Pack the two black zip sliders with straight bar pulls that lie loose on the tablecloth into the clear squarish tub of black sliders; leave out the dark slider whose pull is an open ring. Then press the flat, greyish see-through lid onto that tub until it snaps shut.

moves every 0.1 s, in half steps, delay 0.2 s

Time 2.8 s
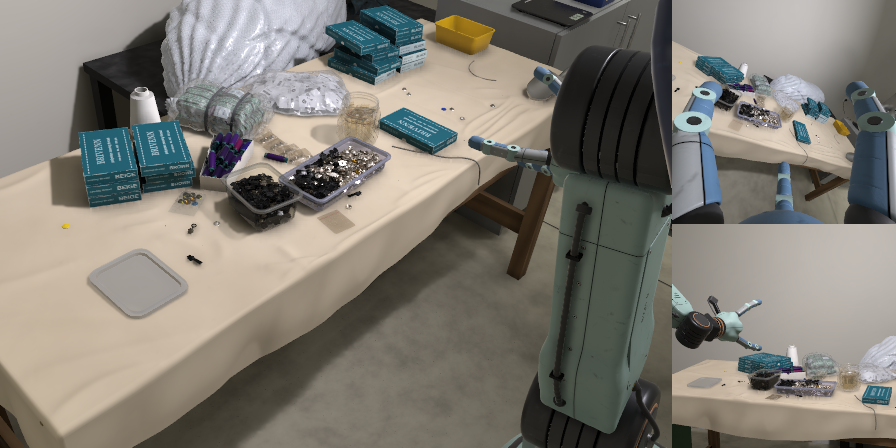C538 R575613461437508577577499563142t500418647i571541647m429541647e565557364

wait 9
R500502502t500501500i499500500m501500500
R490512514494500499500t500512500i490494500m510494500
R478524530486500497500
R467538547481502495500t500511500i491495500m509495500
R461550558475502492500t500507499i492495499m508495499
R457554565471502491500t500506500i497498500m503498500
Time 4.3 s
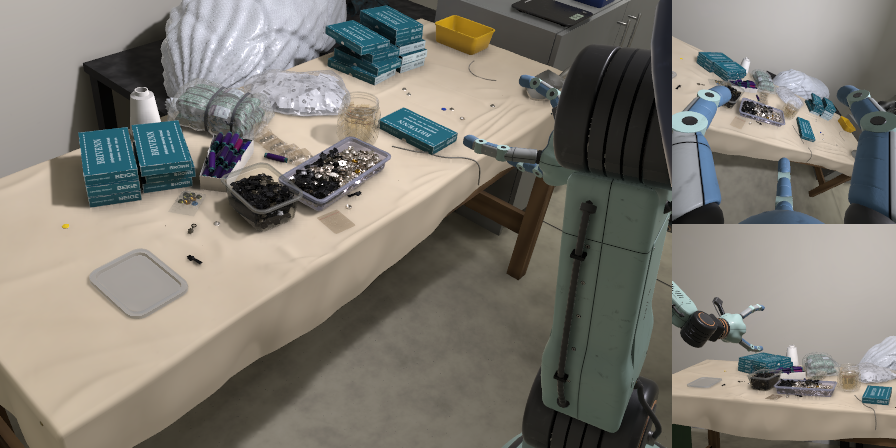C538 R572617466437514577578502563126t500429647i562535647m438535647e565557365

R456556567471502491500t500505500i497498500m503498500
R454556569471504491500t500497500i497498500m503498500
R454556569471504491500t500505502i484491501m516491501
R454552567471502493500t500502500i498499500m502499500
R454552569469502492500t500511500i489494500m511494500
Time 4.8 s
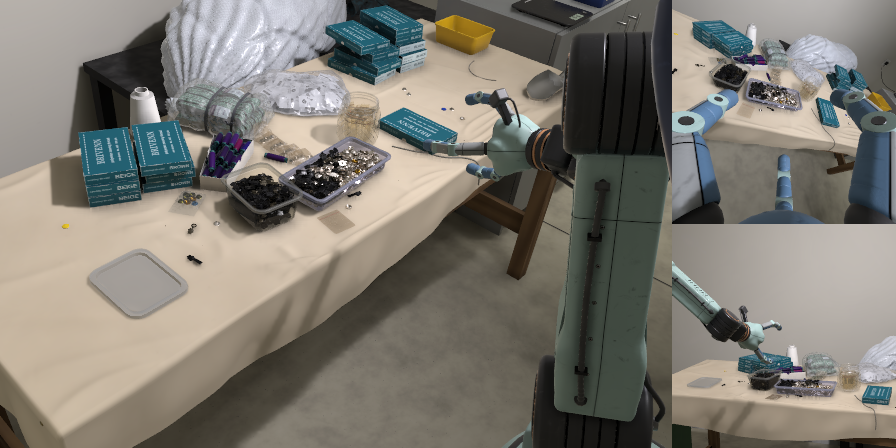C538 R559633484441538571579512560113t500434647i555532647m445532647e567557375

R453552571471504491500t500500499i506504499m494504499
R453552571471504491500t500498499i505503499m495503499
R454554569471502491500
R456556569471502491500
R456556569473502493500
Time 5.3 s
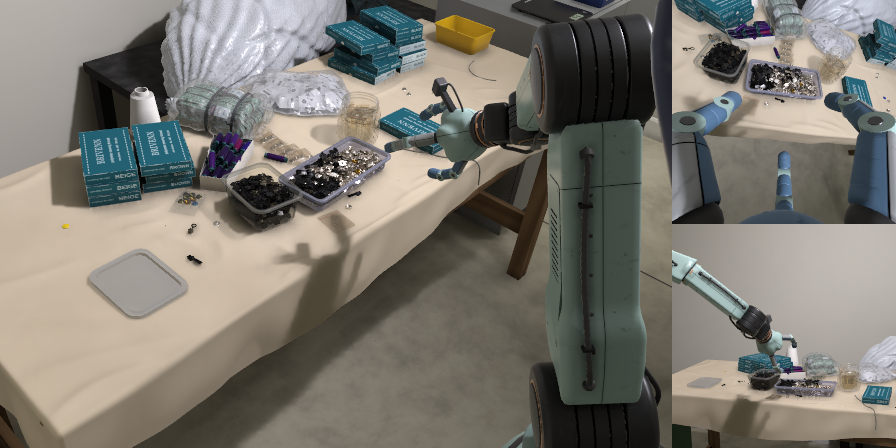C538 R546648503447561559582521553105t500438647i552530647m448530647e567561393

R456558567473502493500
R460556562475504492500
R463554559477504492500
R470542546483502496500
R480530532488502497500
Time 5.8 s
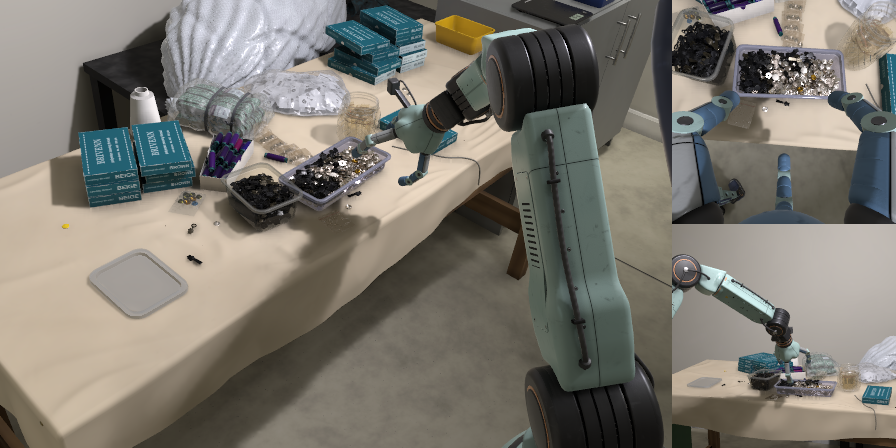C538 R534664520453578542585527545109t500437646i554531647m446531647e563574415

R490514514494502499500
hold
R500498500
hold
R498502501
R487510511
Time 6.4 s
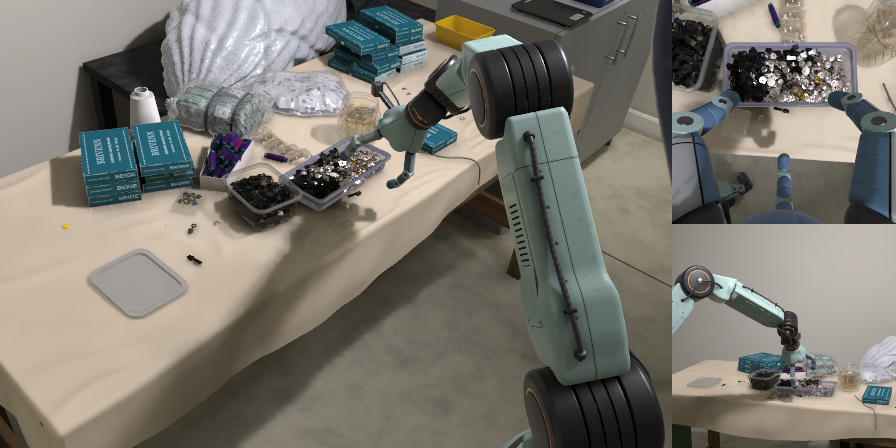C538 R530669526455582536586528542109t500437646i554531647m446531647e561582425

R476522523
R463534532
R458538537
R463532534
R470522528
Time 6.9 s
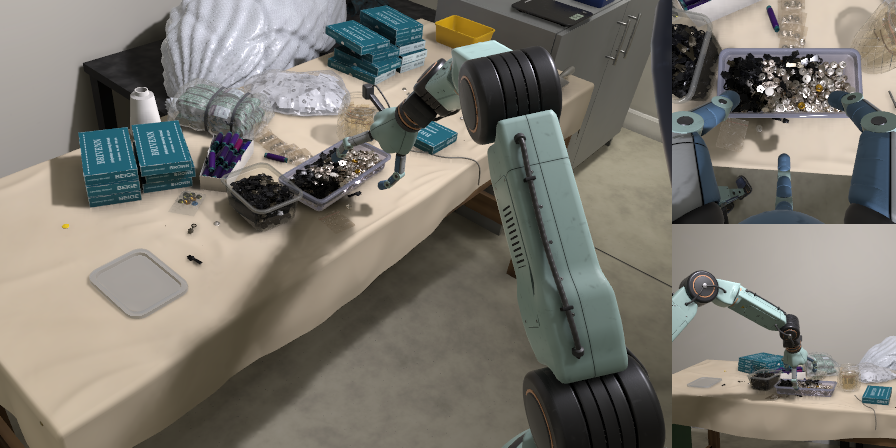C538 R525673530455582536586529542109t500437646i554531647m446531647e559587429

R476514521
R479510517
R480508515
R482508514
R489512510
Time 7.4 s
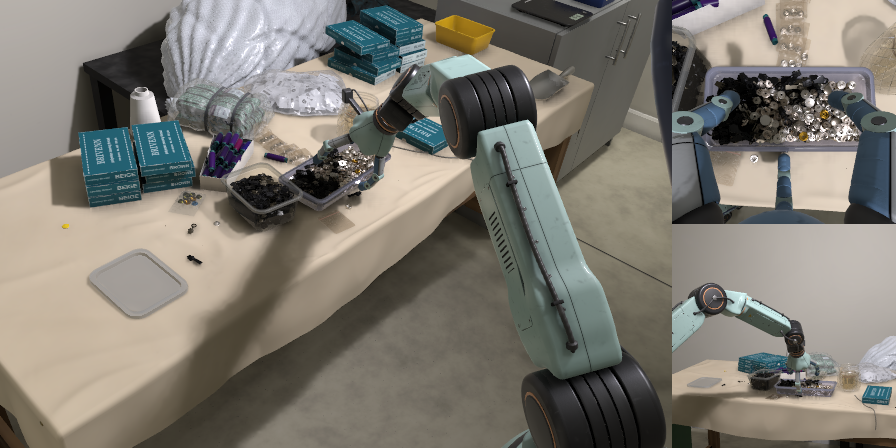C538 R517679537455582536586529542109t500437646i554531647m446531647e556596436

R498516501
R510510492
R521502483
R526500478
R526500478
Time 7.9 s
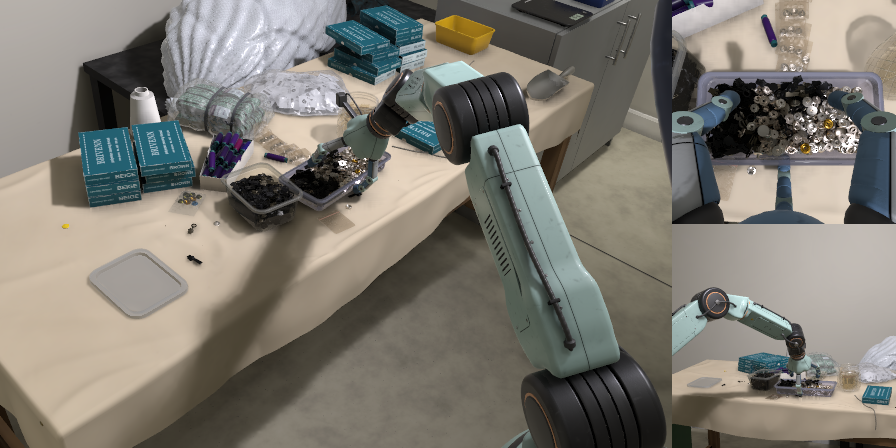C538 R515682539455582536586528542109t500437646i554531647m446531646e555598437

R526500478
R523498481
R513488489
R505480497498498500500t500509500i495497500m505497500
R507480496495498495500t500516500i489494500m511494500
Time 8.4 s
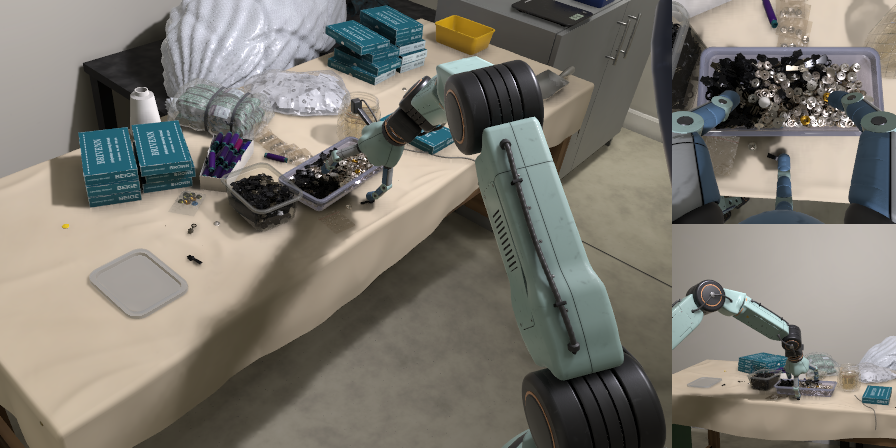C538 R522682533455582536586529542109t500437646i554531647m446531647e558592433

R515486489492500490500t500514500
R523496483489502487500t500507500i489494500m511494500
R528504478487500484500i490494497m510494497
R531506477485500484500t500501500i490494494m510494494
R531504475486500482500t500506498i490494490m510494490
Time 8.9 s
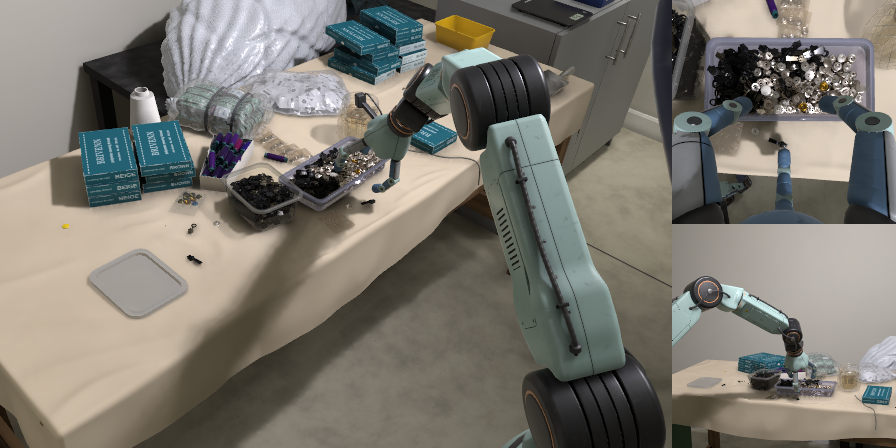C538 R526679530461586532588525541083t500452647i544525647m456525647e558590432

R528504478487500484500t500512492i489493489m511493489
R523504481489500487500t500512490i490494491m510494491
R518504486490500489500t500512488i491494495m509495495
R511502490494500492500t500510492i492495498m508495498
Ri495497500m505497500
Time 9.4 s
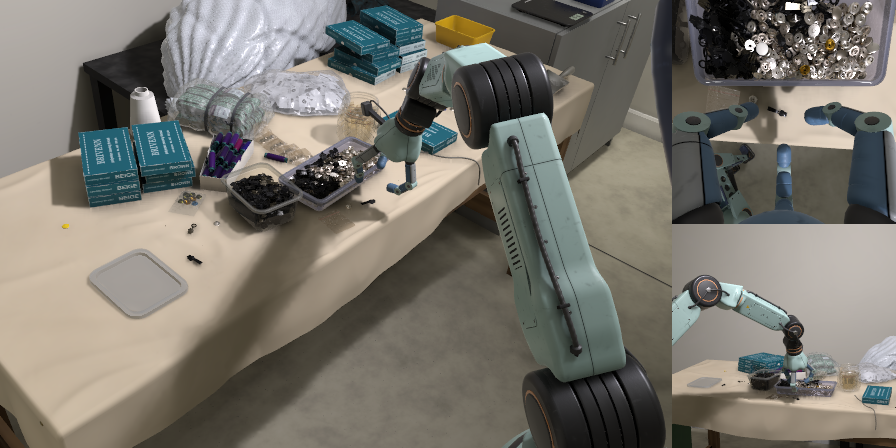C538 R534680524474594521591517538051t500462640i527516634m473516634e559589431

R500500498t500505499i496498500m504498500
Rt500504500
R500500500t500506500m502499500
R500502500498502500500t500504499i498499499m502499499
R498508501496508499500t500504500i499500500m501500500
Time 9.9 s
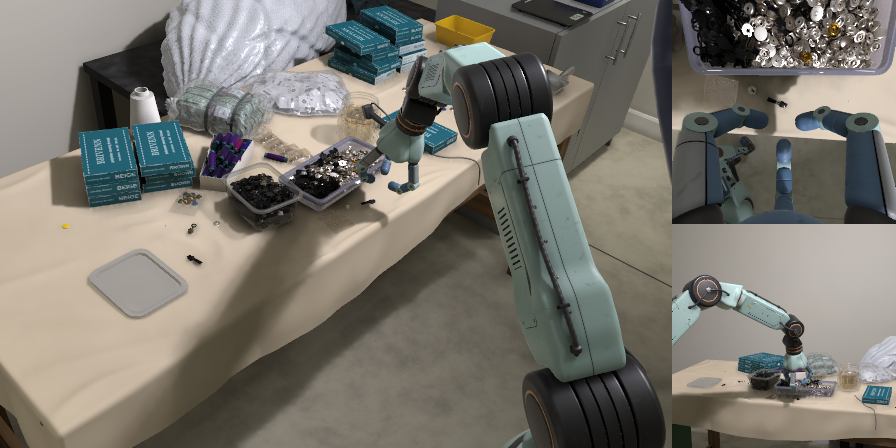C538 R536681522477596519591515538031t500473633i519511633m481511633e559589431

R495516503496514499500t500502498i495497497m505497497
R492524506492522498500t500501500i500500501m500500501
R488530507490528499500i501500501m499500501
R488534507490528499500t500500501
R488534507490526498500
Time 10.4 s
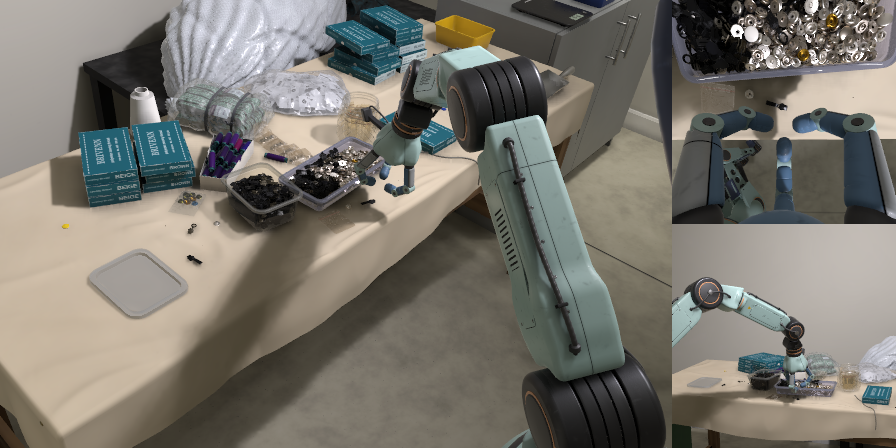C538 R535684523480596517595515527023t500479631i516509631m484509631e557592433

R492528506492520498500
R495526503496512499500
R498524500
R500520500
R500512500
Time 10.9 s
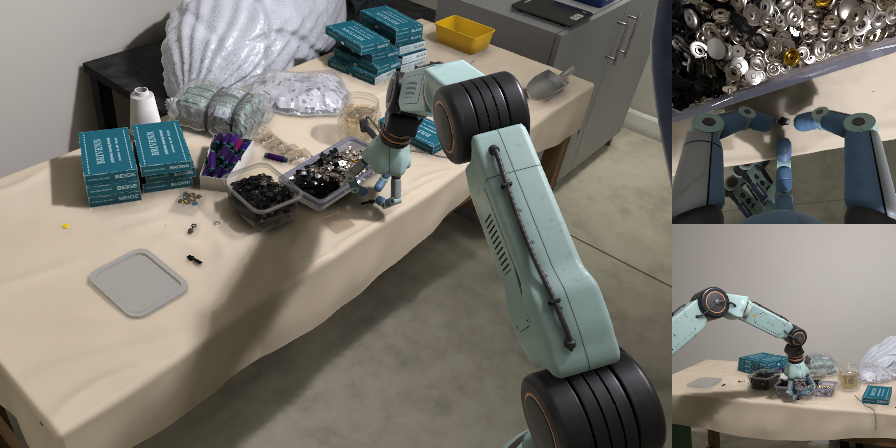C538 R532692525484598513599515506026t500479632i518510633m482510633e555599437

hold
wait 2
R500504500
R500508500
Rm499501501
hold
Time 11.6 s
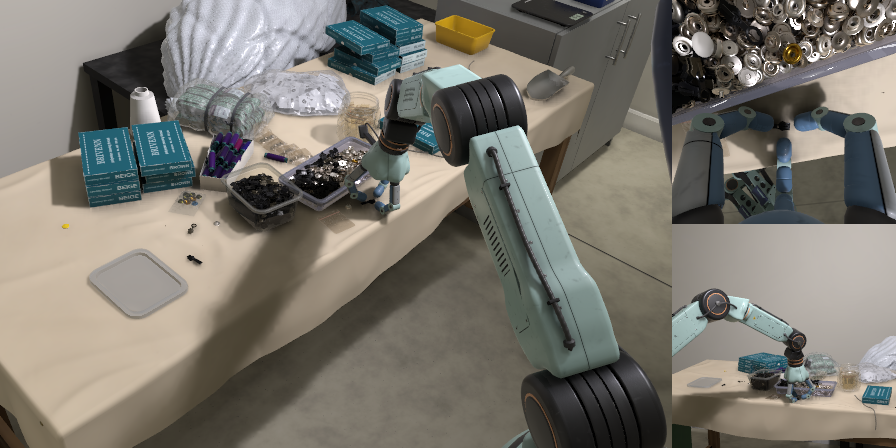C538 R532695525484598513599515506025t500479632i518510633m483510632e555600438

Rm498501502
R500506502
Rt500505500i495498500m502499502
hold
Rt500505500
Rt500504500i495497499m503499501
Rt500504500i495497499m503498501
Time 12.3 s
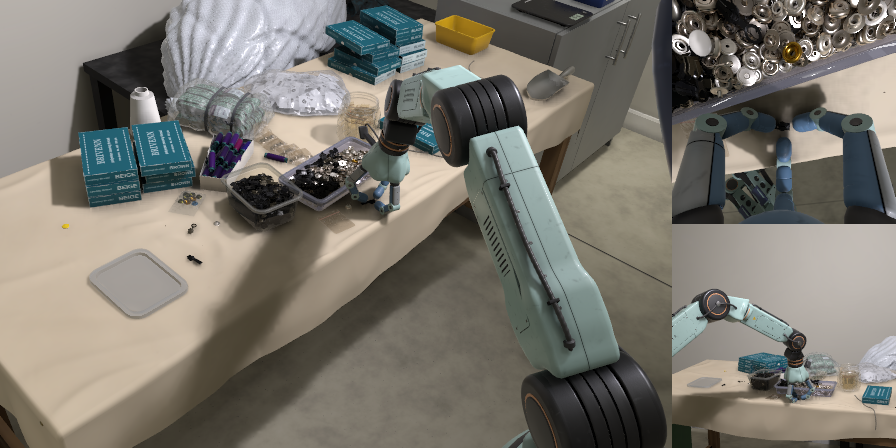C538 R532695524484598513599515505020t500482632i515509633m485509631e555600438

Rt500504500i496497500
Rt500504500i496498500m503499501
Rt500499500i498499500m498501501
Rt500501498i498499498m501499499
Rt500503497i496498496m503498498
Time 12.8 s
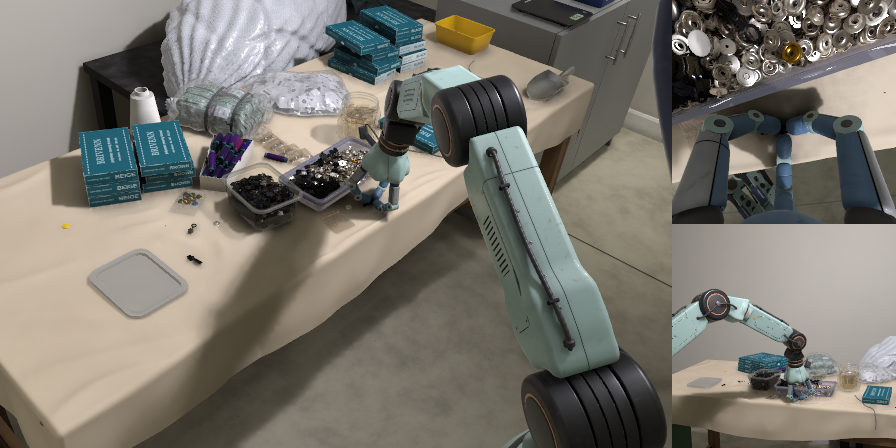C538 R532695525484598513599515506009t500487633i510506633m488507631e555600438

Rt500503498i497498497
hold
Ri498499499
hold
Rt500504498
